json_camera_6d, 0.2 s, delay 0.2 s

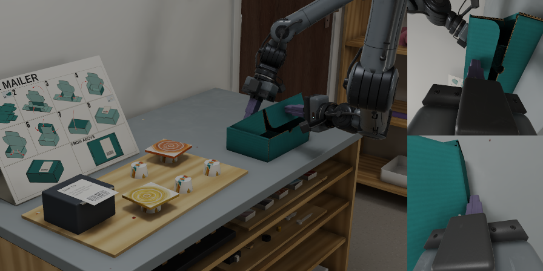R 136 -50 1924, -36 93 -2, -77 -29 57, 0. L 247 -75 1796, -62 -15 77, 8 96 25, 0. Base. Camera 1548, 1 -93 -36
{"right": {"position": [0.136, -0.050, 1.924], "rotation": [-0.525, -0.222, -0.821, -0.769, -0.289, 0.570], "gripper": 0.000}, "left": {"position": [0.247, -0.075, 1.796], "rotation": [0.782, -0.219, 0.584, 0.085, 0.965, 0.249], "gripper": 0.000}, "base": [0.000, 0.000, 0.000]}

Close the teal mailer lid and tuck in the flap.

{"right": {"position": [0.139, -0.048, 1.923], "rotation": [-0.526, -0.223, -0.821, -0.770, -0.285, 0.571], "gripper": 0.000}, "left": {"position": [0.248, -0.052, 1.803], "rotation": [0.782, -0.223, 0.582, 0.041, 0.950, 0.309], "gripper": 0.000}, "base": [0.000, 0.000, 0.000]}
